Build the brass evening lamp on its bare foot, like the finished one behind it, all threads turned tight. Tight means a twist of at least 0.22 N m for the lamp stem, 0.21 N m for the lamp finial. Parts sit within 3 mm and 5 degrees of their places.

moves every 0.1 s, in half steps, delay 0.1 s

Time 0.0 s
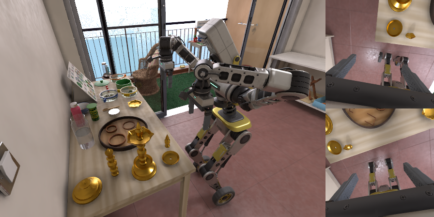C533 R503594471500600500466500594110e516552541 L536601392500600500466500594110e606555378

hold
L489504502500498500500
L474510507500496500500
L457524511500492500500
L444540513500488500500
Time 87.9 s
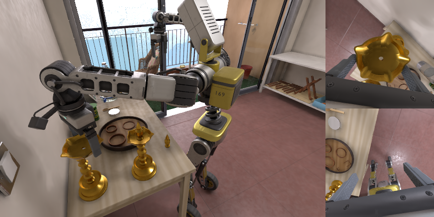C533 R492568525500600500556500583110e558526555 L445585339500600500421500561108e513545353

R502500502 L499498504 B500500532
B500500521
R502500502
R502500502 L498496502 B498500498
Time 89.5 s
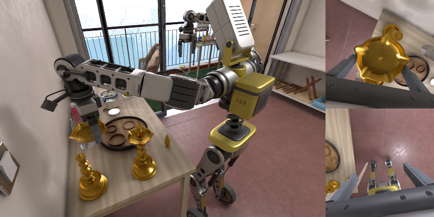C533 R545568521500600500580500561110e616526530 L441585361500600500444500583108e511545350

B449504418
R502500500 B448504417
L500498500 B447504416
B447504416
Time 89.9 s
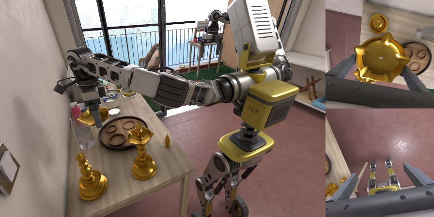C533 R580568511500600500592500539110e650526502 L440585382500600500466500594108e504545353

B448504417
B449504419
B451504421
B453503424
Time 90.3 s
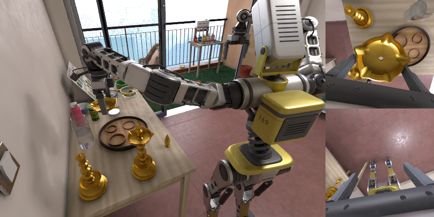C533 R611568493500600500599500516110e677526467 L443585402500600500490500599108e499545359

B455503429
B458502434
B462502440
R498500502 B466502446
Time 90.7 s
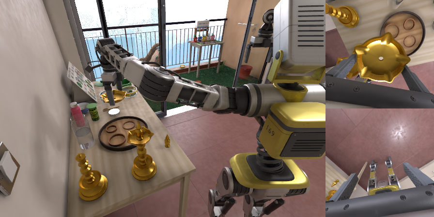C533 R632567473500600500600500496110e691526435 L449585417500600500510500599108e495545364

L498498500 B470502452
B475501459
B479500467
L502498500 B484500475
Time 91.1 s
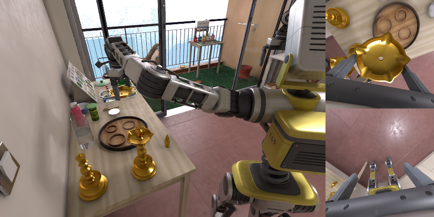C533 R642567459500600500599500483110e697526413 L454585426500600500522500597108e494545367

L500498498 B489500483
R498500502 L498500498 B495500491
B499500503
R500502502 B501500519
